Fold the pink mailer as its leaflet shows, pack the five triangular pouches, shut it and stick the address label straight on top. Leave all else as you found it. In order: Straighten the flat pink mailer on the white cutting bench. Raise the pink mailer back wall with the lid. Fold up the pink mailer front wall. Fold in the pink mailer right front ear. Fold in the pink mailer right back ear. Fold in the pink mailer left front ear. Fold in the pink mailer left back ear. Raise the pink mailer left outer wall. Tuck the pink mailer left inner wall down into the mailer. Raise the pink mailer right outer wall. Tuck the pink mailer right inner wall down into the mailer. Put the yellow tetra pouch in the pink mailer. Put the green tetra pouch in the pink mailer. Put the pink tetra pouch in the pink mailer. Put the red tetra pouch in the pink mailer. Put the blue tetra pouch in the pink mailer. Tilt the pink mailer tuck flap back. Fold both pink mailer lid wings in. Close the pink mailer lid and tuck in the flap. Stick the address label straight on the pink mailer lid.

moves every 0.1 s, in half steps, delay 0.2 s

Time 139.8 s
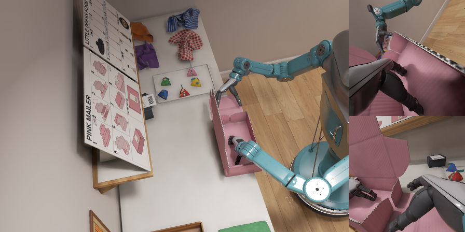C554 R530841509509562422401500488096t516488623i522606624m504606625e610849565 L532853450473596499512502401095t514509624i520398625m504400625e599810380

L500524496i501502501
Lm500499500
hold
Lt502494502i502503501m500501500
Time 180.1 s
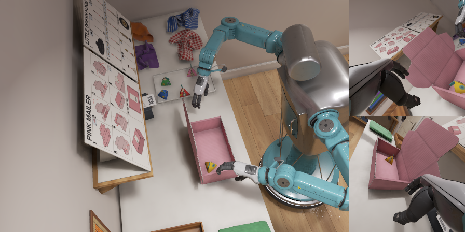C554 R496825512499600499446499416067t515506624i521588625m504588625e539791595 L521804399445582516579557477066t515493625i521413626m504413625e633783357

R394514599501532502500e507498508
R407516614501532502500e510500513
R415520623501532502500
R416520625501532502500
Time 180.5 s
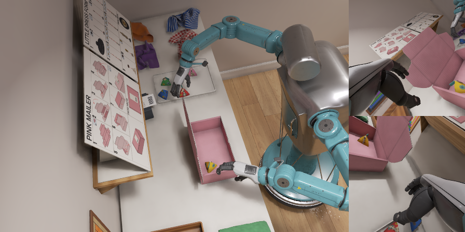C554 R473828533501600499429500429067t515506624i521588625m504588625e541792597 L521804399445582516579557477066t515493625i521413626m504413625e632783357

R418518624501532502500
R421518624501532502500
R439516597503524501500
R469508549503512501500
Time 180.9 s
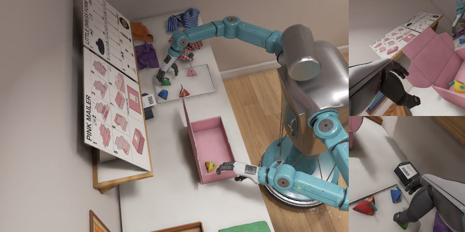C554 R456832559501600499415500448067t515506624i521588625m504588625e542793598 L521804399445582516579557477066t515493625i521413626m504413625e632783357

hold
hold
hold
R500534496500498500500t500503500i500496500m500497500
